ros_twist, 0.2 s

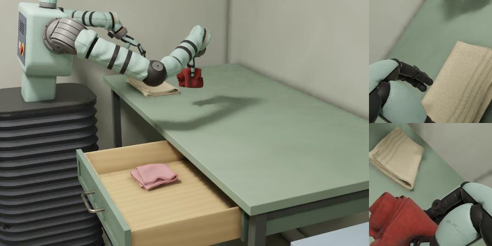R 586 -77 944, 3 10 -99, 26 96 10, 12, tips 12 17 105, 22 41 105, 6 42 106. L 450 271 943, 0 0 -100, -96 29 0, 70, tips 13 2 104, 17 -81 105, 3 -81 105. Base. Camera -248 -1935 1445, 37 87 -33, 92 -40 0

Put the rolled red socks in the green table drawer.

right_twist: {linear: {x: -0.084, y: -0.058, z: -0.003}, angular: {x: -0.01, y: 0.00, z: 0.02}}
right_gripper: {position: 0.000}
right_thumb: {thumb_x: 0.000, thumb_y: 0.000, thumb_z: 0.000}
right_index: {index_x: 0.000, index_y: 0.000, index_z: 0.000}
right_middle: {middle_x: 0.000, middle_y: 0.000, middle_z: 0.000}
left_twist: {linear: {x: 0.000, y: 0.002, z: 0.000}, angular: {x: 0.00, y: 0.00, z: 0.00}}
left_gripper: {position: 0.070}
left_thumb: {thumb_x: 0.000, thumb_y: 0.000, thumb_z: 0.000}
left_index: {index_x: 0.000, index_y: 0.000, index_z: 0.000}
left_middle: {middle_x: 0.000, middle_y: 0.000, middle_z: 0.000}
cmd_vel: {linear: {x: 0.000, y: 0.000}, angular: {z: 0.00}}
